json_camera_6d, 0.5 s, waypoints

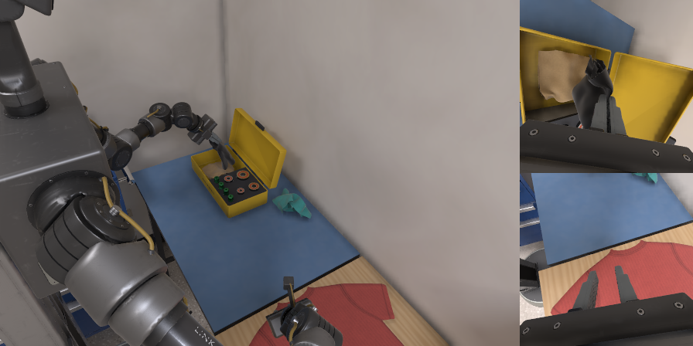R 64 363 990, -12 20 97, 92 -35 19, 29. L -174 -134 1546, 53 38 76, 68 -73 -11, 2. Base. Camera 1072, 3 -76 -65
{"right": {"position": [0.064, 0.363, 0.990], "rotation": [-0.377, -0.915, 0.144, 0.918, -0.349, 0.189], "gripper": 0.029}, "left": {"position": [-0.174, -0.134, 1.546], "rotation": [-0.510, -0.573, 0.642, 0.676, -0.728, -0.114], "gripper": 0.002}, "base": [0.000, 0.000, 0.000]}

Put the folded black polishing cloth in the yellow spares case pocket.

{"right": {"position": [0.064, 0.364, 0.990], "rotation": [-0.377, -0.915, 0.144, 0.918, -0.349, 0.189], "gripper": 0.029}, "left": {"position": [-0.175, -0.135, 1.554], "rotation": [-0.516, -0.573, 0.638, 0.675, -0.729, -0.109], "gripper": 0.000}, "base": [0.000, 0.000, 0.000]}
